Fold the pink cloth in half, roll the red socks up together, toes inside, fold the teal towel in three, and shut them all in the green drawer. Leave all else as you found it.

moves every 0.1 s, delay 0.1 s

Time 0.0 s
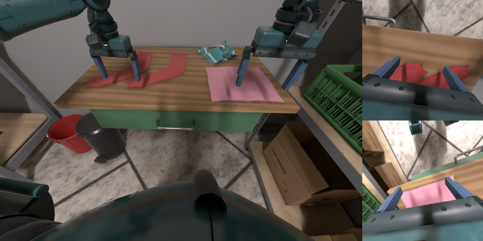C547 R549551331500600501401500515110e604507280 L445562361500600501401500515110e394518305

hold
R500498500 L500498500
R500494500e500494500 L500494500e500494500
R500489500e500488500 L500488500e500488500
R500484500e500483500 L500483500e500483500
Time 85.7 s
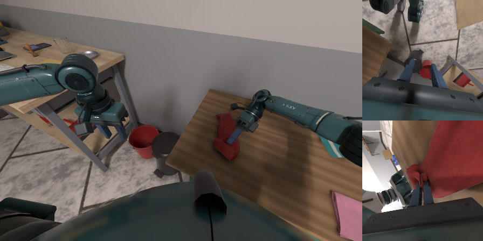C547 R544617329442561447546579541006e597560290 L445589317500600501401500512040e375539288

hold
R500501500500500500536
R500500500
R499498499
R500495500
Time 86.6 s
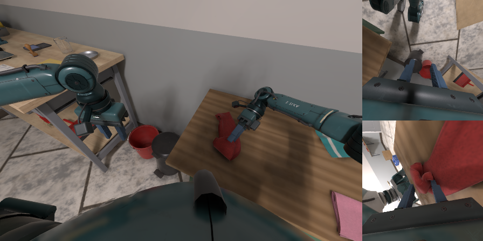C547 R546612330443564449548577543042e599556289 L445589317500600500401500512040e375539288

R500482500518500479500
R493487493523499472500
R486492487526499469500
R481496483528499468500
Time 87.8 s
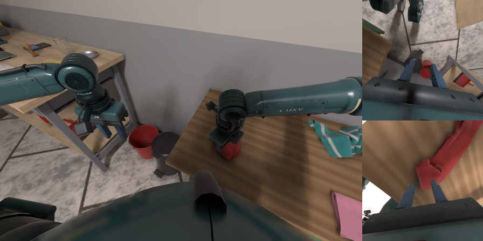C547 R534606320516598514573479565042e596531294 L445589317500600501401500512040e375539288

R500505501502500501500
R501510501504500503500
R501517501507499505500
R501522501510499506500
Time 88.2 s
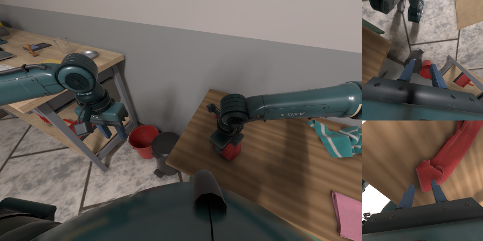C547 R535610321511597520573478564042e598534293 L445589317500600500401500512040e375539288

R501522500509499506500
R500519500507499505500
R500515500504499502500
R500512500
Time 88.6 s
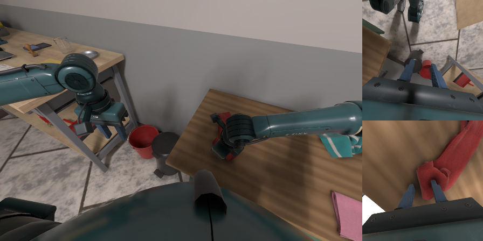C547 R535618321505595530574476563042e601540290 L445589317500600500401500512040e375539288

R500509500
R500506500
hold
hold
R501504500500500500460
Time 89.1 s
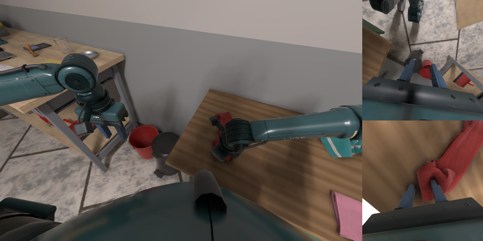C547 R535620321505595531574476563042e601541291 L445589317500600501401500512040e375539288

R503503502500500500460
R506502504500501500460
R507502504
R506502503
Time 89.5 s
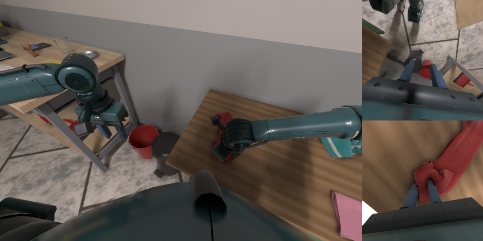C547 R536619322505595531574476562018e602541289 L445589317500600500401500512040e375539288

R505502503
R504502503
R503503501499500500500
hold
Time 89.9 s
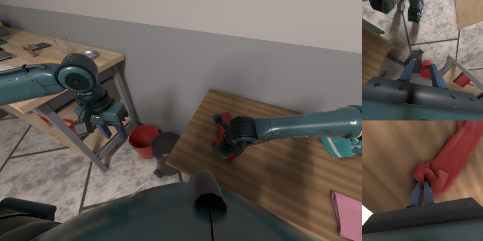C547 R538619323504595531574476562007e603541289 L445589317500600501401500512040e376539288

R502503500
hold
R501502498
R498501492
R494500483
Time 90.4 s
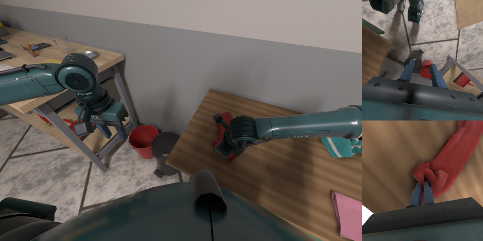C547 R537619322505595531574476562007e603541289 L445589317500600500401500512040e376539288

R488499472
R485496468497499502500
R486493472493497506500
R492489483488494511500e514491488
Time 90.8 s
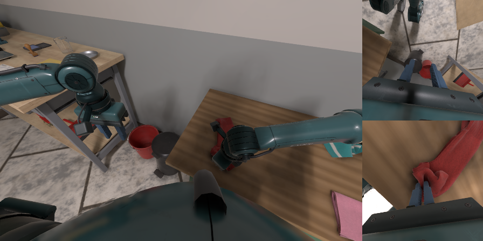C547 R532617310500596527574481565007e603542289 L445589317500600500401500512040e376539288

R499484499483490516500
R504480513480486519500
R508478522481483517500
R510480527483480514500
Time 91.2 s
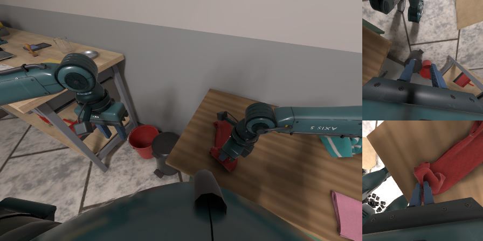C547 R534609314476597498560516579007e611537281 L445588317500600501401500512040e375539288

R511486528484477511500
R511493529484476509500
R512500530484477507500
R513505530485480506500
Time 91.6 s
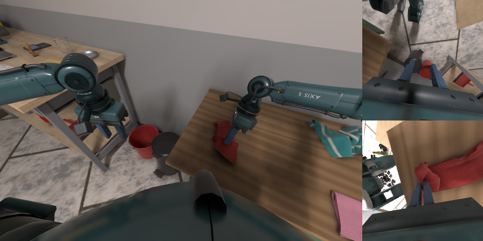C547 R539606326469588465527544586007e603542289 L445588317500600501401500512040e375539288

R513510528487485504500
R511513525489490503500
R509518518490495502500
R506521511492498501500
